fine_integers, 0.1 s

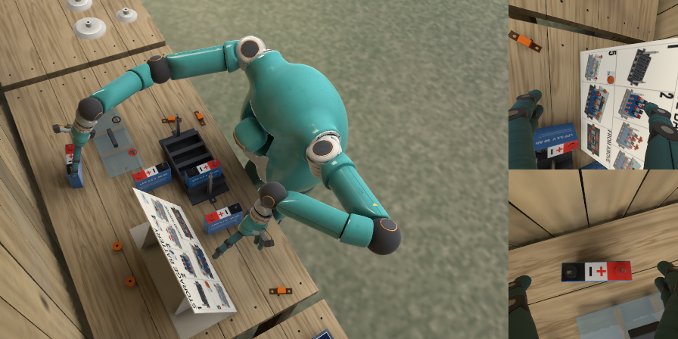R 697 -248 135, 43 -10 -90, -23 -97 -1, 126, tips 0 -93 134, 12 91 135, -12 91 135. L 371 339 224, 41 11 -90, 91 -2 42, 126, tips 0 81 142, 12 -80 143, -12 -80 143. Base. Camera 704 740 1493, -34 -41 -84, -87 48 11
69748,-24770,13466,29966,-3525,6933,12610,0,-9263,13365,1151,9123,13479,-1152,9123,13479,37107,33877,22414,20194,20366,5624,12610,0,8141,14171,1151,-7989,14347,-1152,-7986,14311,0,0,0

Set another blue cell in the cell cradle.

69902,-24976,12619,29897,-3572,6995,12610,0,-8313,14065,1152,8173,14179,-1151,8173,14179,37107,33863,22420,20192,20363,5622,12610,0,8185,14188,1152,-8005,14342,-1151,-7994,14303,-7,14,-2
